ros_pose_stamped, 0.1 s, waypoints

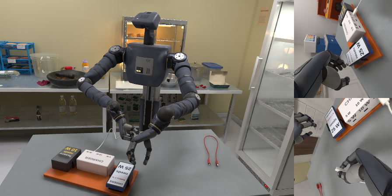R 549 139 104, -6 98 -19, 67 -10 -74, 0, tips 15 37 125, 16 57 126, 6 45 64, -10 43 57, -22 42 51. L 758 218 127, 54 20 -82, -35 94 0, 28, tips 15 -25 124, 21 -68 125, 4 -68 125, -12 -69 122, -28 -71 109. Base. Camera 1413 431 666, -89 -27 -35, -31 95 6
right_pose: {position: {x: 0.5495, y: 0.1392, z: 0.1045}, orientation: {x: -0.714, y: -0.295, z: -0.206, w: 0.601}}
right_gripper: {position: 0.0000}
right_thumb: {thumb_x: 0.0155, thumb_y: 0.0375, thumb_z: 0.1246}
right_index: {index_x: 0.0158, index_y: 0.0571, index_z: 0.1260}
right_middle: {middle_x: 0.0064, middle_y: 0.0449, middle_z: 0.0643}
right_ring: {ring_x: -0.0100, ring_y: 0.0429, ring_z: 0.0571}
right_little: {little_x: -0.0219, little_y: 0.0420, little_z: 0.0514}
left_pose: {position: {x: 0.7585, y: 0.2184, z: 0.1271}, orientation: {x: -0.169, y: 0.939, z: 0.054, w: 0.296}}
left_gripper: {position: 0.0278}
left_thumb: {thumb_x: 0.0150, thumb_y: -0.0254, thumb_z: 0.1242}
left_index: {index_x: 0.0211, index_y: -0.0680, index_z: 0.1255}
left_middle: {middle_x: 0.0041, middle_y: -0.0683, middle_z: 0.1255}
left_ring: {ring_x: -0.0125, ring_y: -0.0687, ring_z: 0.1217}
left_little: {little_x: -0.0276, little_y: -0.0707, little_z: 0.1094}
base: {forward: 0.0000, left: 0.0000, turn_left: 0.000}

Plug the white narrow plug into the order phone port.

right_pose: {position: {x: 0.5708, y: 0.1356, z: 0.0905}, orientation: {x: -0.721, y: -0.149, z: -0.209, w: 0.643}}
right_thumb: {thumb_x: 0.0157, thumb_y: 0.0456, thumb_z: 0.1224}
right_index: {index_x: 0.0170, index_y: 0.0489, index_z: 0.1235}
right_middle: {middle_x: 0.0064, middle_y: 0.0449, middle_z: 0.0644}
right_ring: {ring_x: -0.0100, ring_y: 0.0430, ring_z: 0.0572}
right_little: {little_x: -0.0215, little_y: 0.0420, little_z: 0.0514}
left_pose: {position: {x: 0.7578, y: 0.2168, z: 0.1268}, orientation: {x: -0.169, y: 0.938, z: 0.056, w: 0.297}}
left_gripper: {position: 0.0284}
left_thumb: {thumb_x: 0.0152, thumb_y: -0.0259, thumb_z: 0.1249}
left_index: {index_x: 0.0210, index_y: -0.0688, index_z: 0.1258}
left_middle: {middle_x: 0.0041, middle_y: -0.0686, middle_z: 0.1254}
left_ring: {ring_x: -0.0124, ring_y: -0.0690, ring_z: 0.1217}
left_little: {little_x: -0.0276, little_y: -0.0711, little_z: 0.1094}
base: {forward: 0.0008, left: 0.0000, turn_left: -0.001}
